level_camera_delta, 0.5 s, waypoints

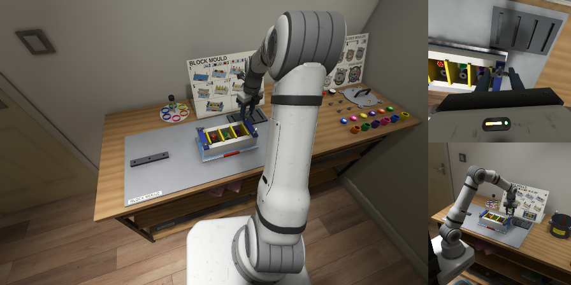R 152 537 615, 0 100 0, 85 0 53, 40. Base. Camera 678, 0 77 63, 100 0 0

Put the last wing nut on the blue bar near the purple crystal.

R500512500500500499494 B500500500
